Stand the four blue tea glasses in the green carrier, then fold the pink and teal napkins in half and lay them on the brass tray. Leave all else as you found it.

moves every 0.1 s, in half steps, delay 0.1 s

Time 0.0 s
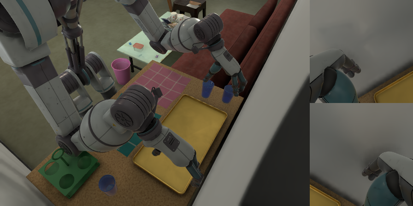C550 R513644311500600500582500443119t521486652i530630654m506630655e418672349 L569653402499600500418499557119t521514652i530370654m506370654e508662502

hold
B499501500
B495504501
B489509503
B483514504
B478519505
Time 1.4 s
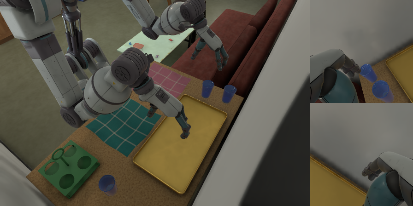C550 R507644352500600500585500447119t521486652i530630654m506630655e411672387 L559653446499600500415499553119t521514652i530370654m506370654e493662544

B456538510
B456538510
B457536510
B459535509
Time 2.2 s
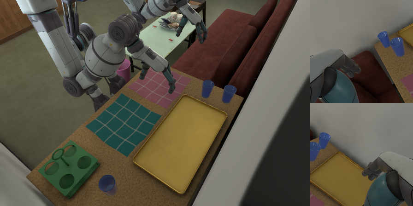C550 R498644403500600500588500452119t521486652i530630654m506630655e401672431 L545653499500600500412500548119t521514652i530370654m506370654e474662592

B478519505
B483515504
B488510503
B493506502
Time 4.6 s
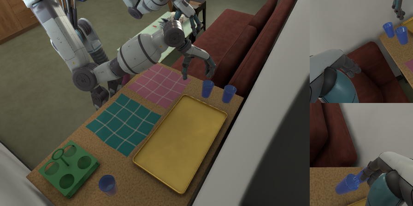C550 R549660428505598481598499522090t521503653i530613655m506613654e421656423 L540653516500600500411499546119t521514652i530370654m506370654e467662608

R565520511493476497500
R549514512495482497500e532474484
R534508508497486496500e519472470
R517504503498492498500e508480476
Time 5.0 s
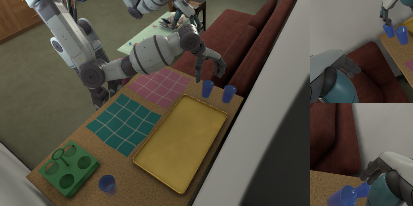C550 R563664430509597477592500539090t521503653i530613655m506613654e430650421 L540653516499600500411499546119t521514652i530370654m506370654e467662608

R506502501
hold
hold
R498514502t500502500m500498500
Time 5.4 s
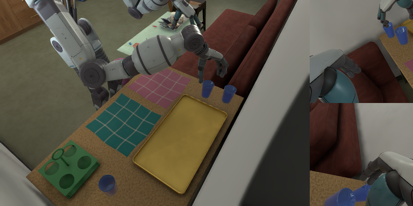C550 R565665430511597476591500542090t521503653i530613655m506613654e431647419 L540653516499600500411499546119t521514652i530370654m506370654e467662608

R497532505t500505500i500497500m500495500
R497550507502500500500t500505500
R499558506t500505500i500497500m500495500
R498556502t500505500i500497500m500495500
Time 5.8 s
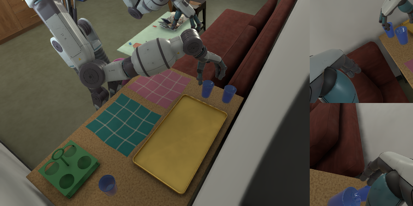C550 R565671431511597477591500542083t522507653i530611655m506609654e430649420 L540653516499600500411499546119t521514652i530370654m506370654e467662608

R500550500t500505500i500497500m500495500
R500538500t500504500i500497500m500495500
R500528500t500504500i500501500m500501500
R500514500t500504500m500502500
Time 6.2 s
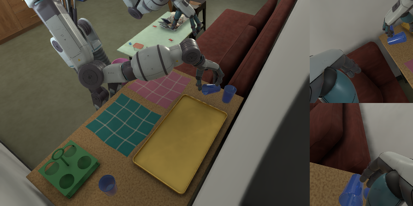C550 R565682432511597477591500542074t522512653i530608655m506604655e427651422 L540653516499600500411499546119t521514652i530370654m506370654e467662608

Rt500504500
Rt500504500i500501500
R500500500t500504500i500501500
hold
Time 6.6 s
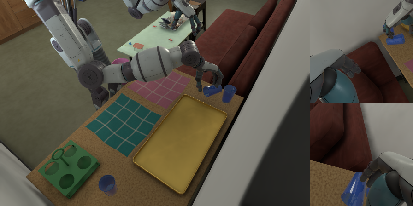C550 R565684432511597477591500542071t522516653i530610655m506606654e427652422 L540653516499600500411499546119t521514652i530370654m506370654e467662608

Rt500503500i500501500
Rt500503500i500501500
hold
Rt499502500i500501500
